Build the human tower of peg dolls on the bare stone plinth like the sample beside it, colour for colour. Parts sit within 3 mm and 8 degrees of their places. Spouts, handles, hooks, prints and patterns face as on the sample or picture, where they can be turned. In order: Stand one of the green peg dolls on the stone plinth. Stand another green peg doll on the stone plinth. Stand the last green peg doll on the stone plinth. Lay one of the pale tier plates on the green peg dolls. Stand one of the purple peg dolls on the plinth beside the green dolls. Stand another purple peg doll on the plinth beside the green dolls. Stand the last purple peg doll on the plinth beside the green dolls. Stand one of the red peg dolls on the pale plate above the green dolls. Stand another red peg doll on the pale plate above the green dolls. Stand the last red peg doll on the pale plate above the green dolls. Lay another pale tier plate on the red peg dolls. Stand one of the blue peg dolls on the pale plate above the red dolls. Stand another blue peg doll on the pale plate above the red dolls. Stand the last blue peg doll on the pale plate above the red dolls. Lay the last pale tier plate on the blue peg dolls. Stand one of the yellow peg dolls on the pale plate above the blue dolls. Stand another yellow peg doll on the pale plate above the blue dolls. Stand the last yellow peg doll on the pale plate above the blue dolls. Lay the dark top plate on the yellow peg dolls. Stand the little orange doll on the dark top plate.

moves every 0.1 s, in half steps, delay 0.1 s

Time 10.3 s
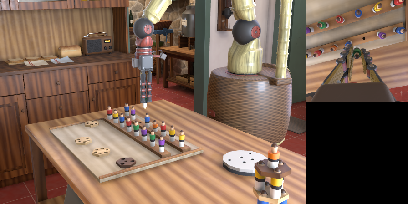C516 R489600607500600500469500595018e554457644

R567480440
R574488432
R577496427
R581502425
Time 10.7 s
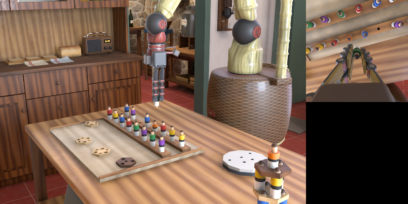C516 R502596594499600501469499595018e562454640

R581508425
R581508425
R581510425
R581508425
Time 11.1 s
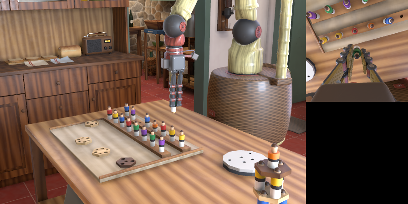C516 R519597578499600501469499595018e569454633

R581510425
R580508423
R580508423
R580508423
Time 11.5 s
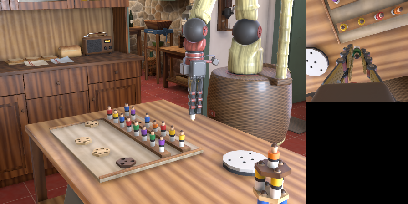C516 R535600562499600501469499595018e575456624

R581510425
R579510425
R578510423
R580510423
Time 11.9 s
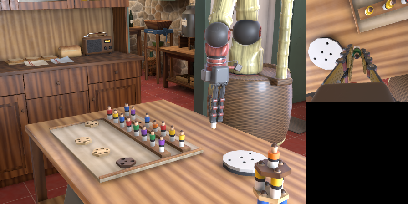C516 R552602546499600501469499595018e581460615

R580510423
R579510425
R569512435
R557512448
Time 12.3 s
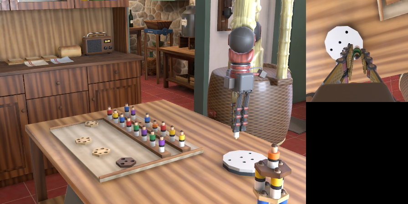C516 R568605530499600501469499595018e588465605

R540510464496500499500
R524506479
R511502492
hold
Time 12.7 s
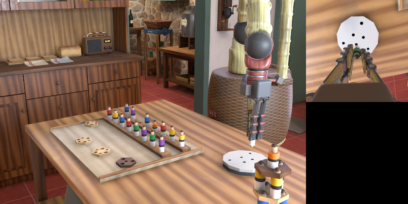C516 R577608521499600500469500595018e592469599

hold
hold
R501508504
R501520504
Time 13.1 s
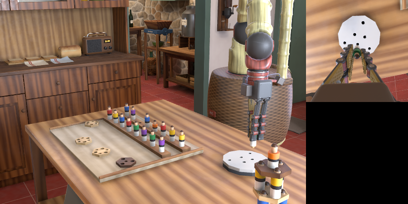C516 R577608520500600499469501595018e592469599

R503538505
R503546505502500502500
R503540505
R503524504
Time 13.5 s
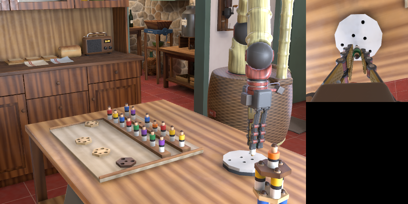C516 R578616521499600501469499595018e592473596

R503512504
R501508504
R500504502
hold
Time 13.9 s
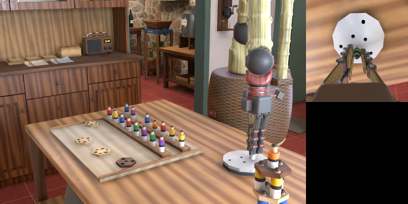C516 R578620521499600500469499595018e591476594

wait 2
R501496504500500500510
hold
R500496502
hold
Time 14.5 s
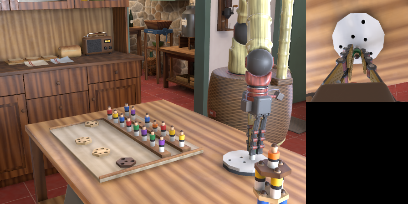C516 R578620521499600501469499595018e591476594

hold
hold
hold
R503486504
